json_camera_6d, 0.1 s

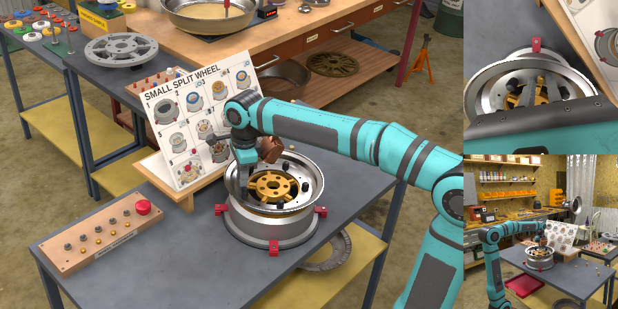R 29 67 1390, -2 80 60, -26 -59 77, 22. Base. Camera 986, 2 -80 -60
{"arm": {"position": [0.029, 0.067, 1.390], "rotation": [-0.966, 0.139, -0.217, -0.257, -0.586, 0.769], "gripper": 0.022}, "base": [0.000, 0.000, 0.000]}

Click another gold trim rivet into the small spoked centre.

{"arm": {"position": [0.025, 0.050, 1.376], "rotation": [-0.967, 0.139, -0.215, -0.255, -0.585, 0.769], "gripper": 0.028}, "base": [0.000, 0.000, 0.000]}
